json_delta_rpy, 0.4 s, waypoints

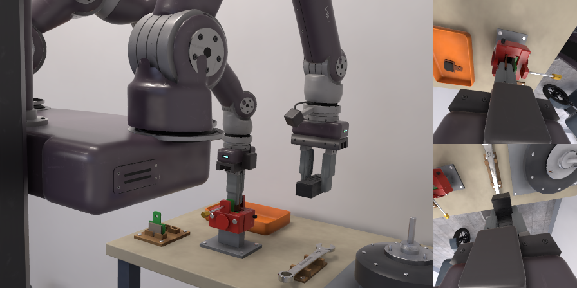R 416 -251 210, 0 1 -100, 1 -100 -1, 31. L 501 -16 117, 0 0 -100, -100 -1 0, 4. Base. Camera -443 -603 427, 81 56 -16, 57 -82 4

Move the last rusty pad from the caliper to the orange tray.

{"right": {"position": {"x": -1.7, "y": 0.1, "z": 1.0}, "grip": 0.00}, "left": {"position": {"x": -1.0, "y": -0.3, "z": 64.8}, "rotation": {"roll": 0.0, "pitch": 0.3, "yaw": 0.0}, "grip": 0.00}}
